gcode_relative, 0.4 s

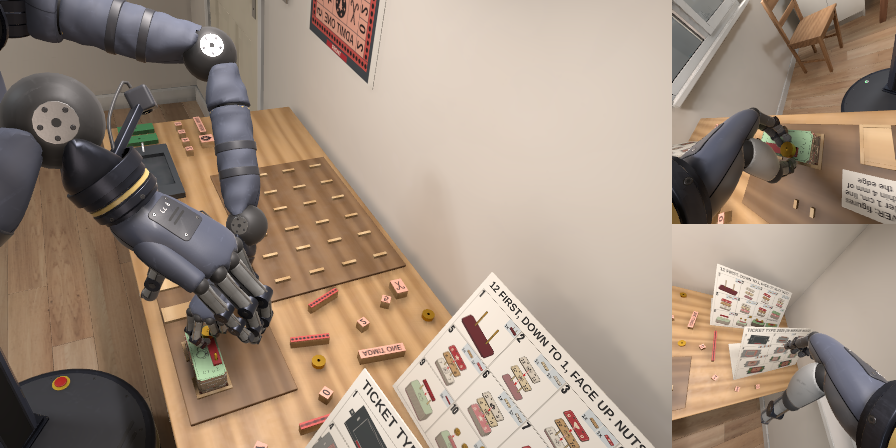R 573 -214 466, 0 0 -100, 100 0 0, 96, tips 15 -12 123, 21 106 124, 4 106 125, -13 107 122, -28 104 102. L 456 43 73, 0 0 -100, 31 95 0, 26, tips 14 -26 124, 23 -67 125, 6 -66 125, -10 -43 56, -22 -42 51. Base. Camera 730 -554 882, -8 77 -64, 98 18 10

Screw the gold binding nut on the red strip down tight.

T2 G91 G1 X0.5 Y-0.9 Z0.5 A-0.4 B0.0 C47.5 S31.1
T2 M100 (index) 0.1 -0.9 0.0
T2 M100 (middle) 0.0 -1.6 0.1
T2 M100 (ring) 0.1 1.1 4.7
T2 M100 (little) 0.8 2.5 4.7
